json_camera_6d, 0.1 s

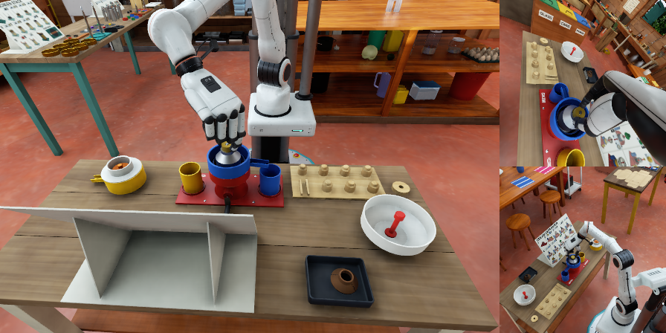R -60 -64 707, 3 76 65, 74 42 -52, 12, tips 22 42 177, 22 89 178, 9 62 95, -14 58 84, -30 58 76. Camera 1328, -2 -76 -65
{"arm": {"position": [-0.060, -0.064, 0.707], "rotation": [0.674, -0.498, 0.546, 0.738, 0.424, -0.525], "gripper": 0.012, "thumb": [0.022, 0.042, 0.177], "index": [0.022, 0.089, 0.178], "middle": [0.009, 0.062, 0.095], "ring": [-0.014, 0.058, 0.084], "little": [-0.030, 0.058, 0.076]}}

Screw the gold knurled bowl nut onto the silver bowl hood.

{"arm": {"position": [-0.060, -0.064, 0.707], "rotation": [0.832, -0.381, 0.402, 0.553, 0.530, -0.642], "gripper": 0.000, "thumb": [0.024, 0.066, 0.170], "index": [0.025, 0.068, 0.171], "middle": [0.009, 0.062, 0.091], "ring": [-0.015, 0.059, 0.080], "little": [-0.030, 0.059, 0.073]}}
